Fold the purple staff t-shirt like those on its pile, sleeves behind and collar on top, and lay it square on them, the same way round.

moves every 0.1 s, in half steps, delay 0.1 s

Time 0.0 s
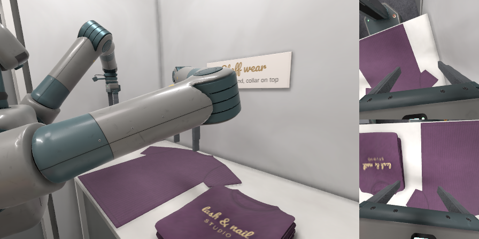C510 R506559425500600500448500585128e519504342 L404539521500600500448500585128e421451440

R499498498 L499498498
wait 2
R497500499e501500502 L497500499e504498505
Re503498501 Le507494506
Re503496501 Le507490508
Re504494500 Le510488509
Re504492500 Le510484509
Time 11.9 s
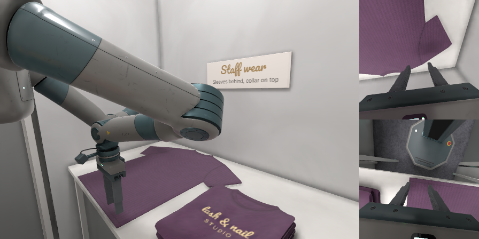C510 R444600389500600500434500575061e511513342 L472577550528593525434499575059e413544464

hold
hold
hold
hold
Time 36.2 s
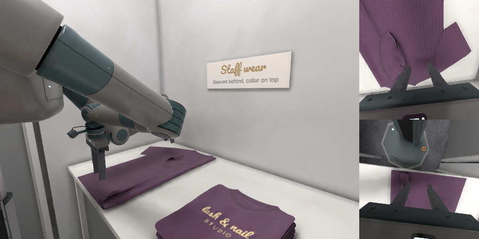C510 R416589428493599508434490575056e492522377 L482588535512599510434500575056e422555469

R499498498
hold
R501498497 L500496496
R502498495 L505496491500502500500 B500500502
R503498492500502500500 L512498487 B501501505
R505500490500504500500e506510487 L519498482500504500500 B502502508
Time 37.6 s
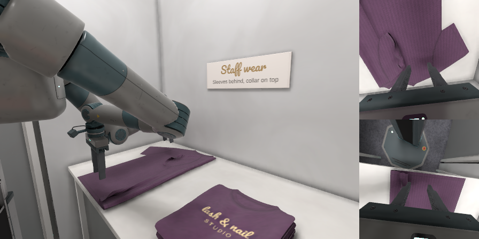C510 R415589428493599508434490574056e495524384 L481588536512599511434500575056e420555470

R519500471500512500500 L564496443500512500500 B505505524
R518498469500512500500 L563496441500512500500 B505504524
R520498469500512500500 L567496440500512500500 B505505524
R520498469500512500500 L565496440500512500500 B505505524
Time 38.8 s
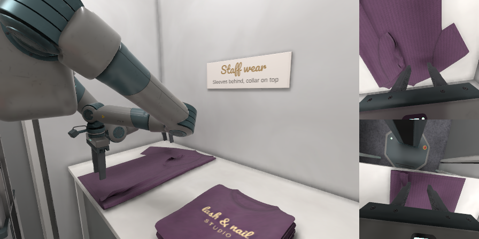C510 R416589428493599508434489574056e502528401 L481588536511599510433500575056e418553472

R508500486500506500500 L530498473 B502502510
R506500489 L524498480500504500500 B502502508
R505500490 L515498483 B501501505
R503498492500502500500 L508496488
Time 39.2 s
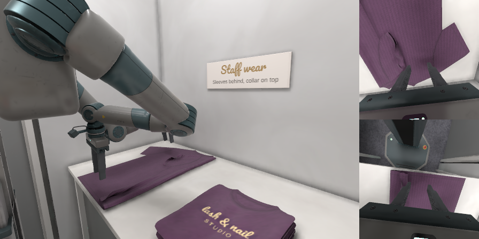C510 R415589428493599508434489574056e502529404 L481588536511599510434500575056e418552472

hold
hold
hold
hold
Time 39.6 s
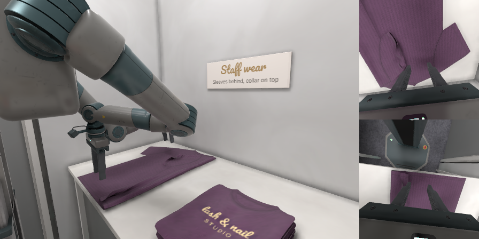C510 R416589428493599508434489575056e503529404 L481588535512599510434500575056e418552471

hold
R499500498 L499498498
Re504492494 Le500490500
Re503486490 Le497482497
Re503478486 Le494472496
Re502474482 L499500496e493466494
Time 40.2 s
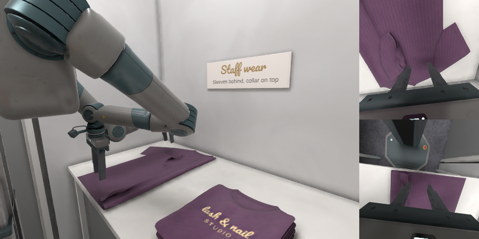C510 R416589428493599508434489575056e502528404 L482588535511599510434500575056e418551471

Re501472480 L499500496e493460494
Re501470480 Le493458494
Re501468480 Le493458494
Re500470483 Le494460496
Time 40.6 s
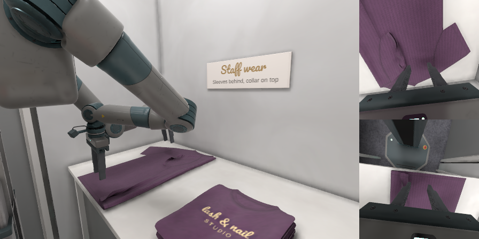C510 R416589428493599507434490575056e502524401 L481588535511599510434500575056e416546470

Re500474485 L499496498e495464498
R499498496 Le497472499
L499496498
hold
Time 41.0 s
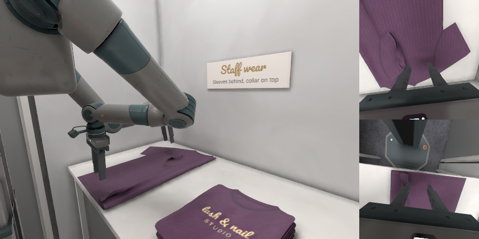C510 R416590428493599507434490575056e501520399 L481588535511599510434500575056e415540469

hold
hold
R501498497500502500500 L493498492500502500500
R502498495500506500500 L482500488501506502500
R503500492500512500500 L468504478503512501500
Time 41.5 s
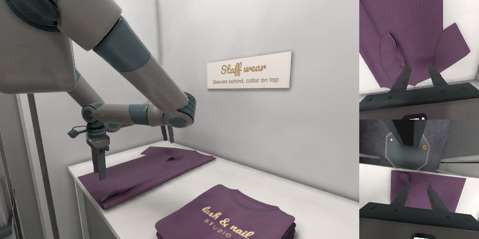C510 R416590428493599508435490575056e501519399 L481588535512599510434500575056e415539469

R505500490497518499500 L457506472503518501500
R506502487497524499500 L442510462503524501500
R509504484497528499497 L430512454501528504497
R510506481497532499500 L420516450502532506500
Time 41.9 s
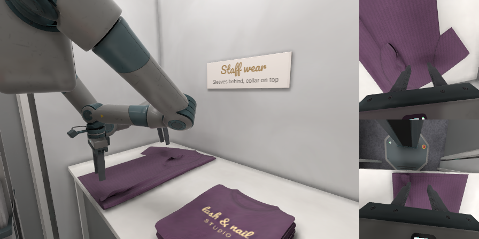C510 R417590426494600507443491582055e501521397 L474590530512599511442498582056e408544466

R512506480497534497500 L415516447502534506500
R512506482495534498500 L414516446502534506500
R511508483495534498500 L414514446503534503500
R512508482496534500500 L414514446503534503500
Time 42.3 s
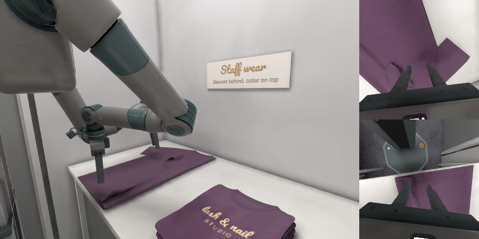C510 R419591424496600506459493591053e501525392 L460593522511599510459495591053e394550461

R510508481497536499500 L414512446501534504500
R512506480497536499500 L414512446502534506500
R512508480497536497497 L414510446502536506497
R512508480495534498500 L413510444502536506497
